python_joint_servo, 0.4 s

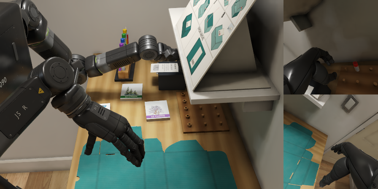R joints 90 60 -78 133 61 -87 72, 407 -200 262, 0 0 -100, 100 0 0, 96, tips 15 -12 123, 21 106 124, 4 106 125, -13 107 122, -28 104 102. L joints 15 28 5 96 1 -56 46, 561 459 103, 45 5 -89, -69 -61 -38, 28, tips 15 -25 124, 24 -68 125, 7 -68 125, -10 -40 66, -21 -39 60. Torso joints 313. Base. Camera 598 -794 807, -17 83 -54, 99 17 -5
right.servo_j([1.563, 1.046, -1.361, 2.327, 1.061, -1.515, 1.260])
right.gripper.move(0.096)
right.move_thumb(0.015, -0.012, 0.123)
right.move_index(0.021, 0.106, 0.124)
right.move_middle(0.004, 0.106, 0.125)
right.move_ring(-0.013, 0.107, 0.122)
right.move_little(-0.028, 0.104, 0.102)
left.servo_j([0.265, 0.494, 0.089, 1.682, 0.011, -0.980, 0.795])
left.gripper.move(0.028)
left.move_thumb(0.015, -0.025, 0.124)
left.move_index(0.024, -0.068, 0.125)
left.move_middle(0.007, -0.068, 0.125)
left.move_ring(-0.010, -0.040, 0.066)
left.move_little(-0.021, -0.039, 0.060)
torso.move(0.313)
base.move(0.000, 0.000, 0.000)

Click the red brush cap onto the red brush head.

right.servo_j([1.563, 1.047, -1.361, 2.327, 1.062, -1.514, 1.260])
left.servo_j([0.503, 0.350, -0.044, 1.437, -0.174, -1.062, 0.828])
left.gripper.move(0.029)
left.move_little(-0.021, -0.039, 0.059)
